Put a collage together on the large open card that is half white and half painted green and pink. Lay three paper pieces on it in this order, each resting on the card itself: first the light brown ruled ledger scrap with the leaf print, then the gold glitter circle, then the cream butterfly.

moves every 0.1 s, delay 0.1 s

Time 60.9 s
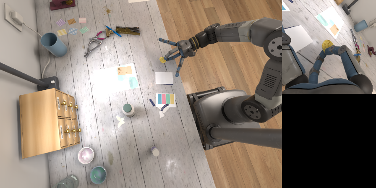C577 R529652330413536467464500593126t500398602i497500615m500600604r486500623e603583307

R453497478500496500500
R453498478501497499500
R453499478501497498500
R453500478501497498500
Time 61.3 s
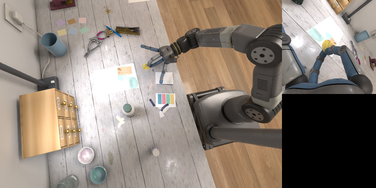C577 R508652320415535461458500591126t500398602i497500615m500600604r486500623e592587304

R453500478502497497500
R454501479503498496500
R461506482504499492500
R471511486506499488500
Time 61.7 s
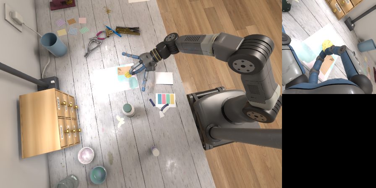C577 R485653309420542458453500588126t500398602i497500615m500600604r486500623e579595300

R484514492507500486500
R494515496507501485500
R498513498507501485500
R498512499507502486500
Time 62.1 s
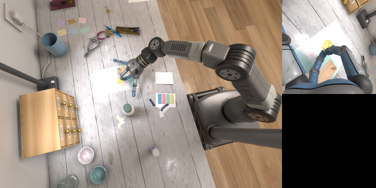C577 R478660306431562463453502589126t500398602i497500615m500600604r486500623e573600297

R499511498508502486500
R499509498508502487500
R499506499506502489500
R500504499505502492500
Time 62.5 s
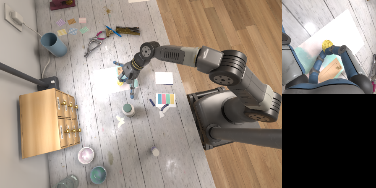C577 R478665306443577472456501590126t500398602i497500615m500600604r486500623e570602295

R501501499503501496500
hold
hold
R501499500
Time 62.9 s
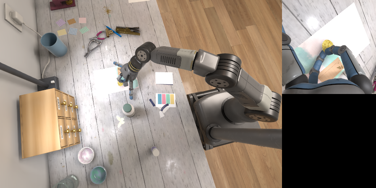C577 R477667306449583476458500591126t500398602i497500615m500600604r486500623e569605293

hold
hold
hold
hold
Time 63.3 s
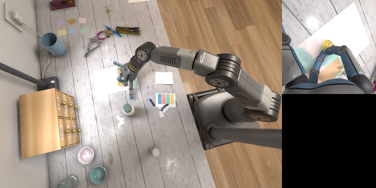C577 R477667306449583476457500591126t500398602i497500615m500600604r486500623e568605294

hold
hold
hold
hold
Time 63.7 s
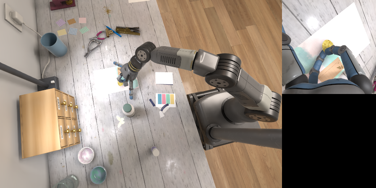C577 R477667306449583476457500591126t500398602i497500615m500600604r486500623e568605294

Ri512500507
Ri508500502
Ri508500502
Ri507500501
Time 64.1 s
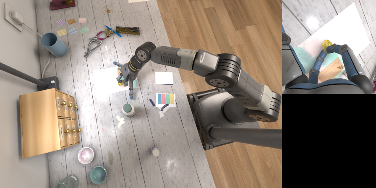C577 R477667306449583476457500591126t500398602i503500619m500600604r486500623e568605294

Ri509500503
Ri510500503
Ri510500503
Ri510500502
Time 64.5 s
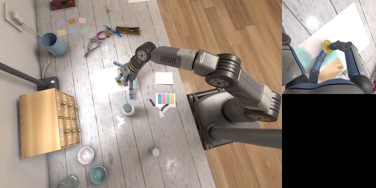C577 R477667306449583476457500591126t500398602i512500620m500600604r486500623e568605294

Ri510500502
Ri510500502
Ri510500501
Ri510500501
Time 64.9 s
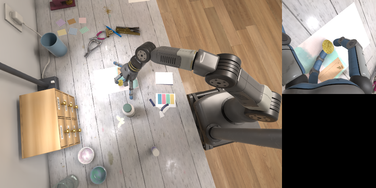C577 R477667306449583476457500591126t500398602i524500623m500600604r486500623e568605294

Ri510500500
R503499500i510500500
R506498501i510500500
R510498503i510500500
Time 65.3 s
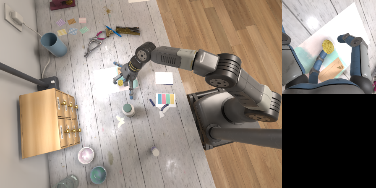C577 R478667306449583476457500590126t500398602i536500623m500600604r486500623e569604294

R512497504
R512492505
R513487505
R513484505
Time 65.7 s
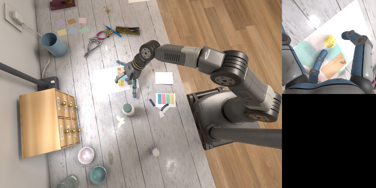C577 R483665308449583476457500591126t500398602i544500623m500600604r486500623e573599294

R512481504500501500500
R507483501495506500500
R502487498490510500500
R499490496488512499500
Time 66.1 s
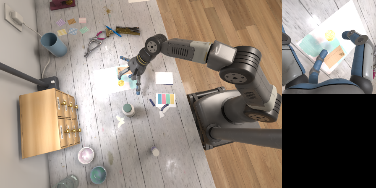C577 R486658309447581475463505593126t500398602i544500623m500600604r486500623e576594294

R498490495487513499500
R498489495487513500500
R498489495487512500500
R498489495487512499500
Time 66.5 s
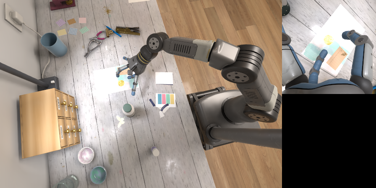C577 R485654307443576470482524595126t500398602i544500623m500600604r486500623e577593294

R498489495487512499500
R499489495487511499500
R500489495487511499500
R500490495487511498500
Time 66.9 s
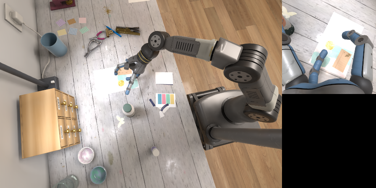C577 R484650305439571466499543590126t500398602i544500623m500600604r486500623e578592294

R500490496487511498500
R500491496486511498500
R501491496486511497500
R501491497487511497500
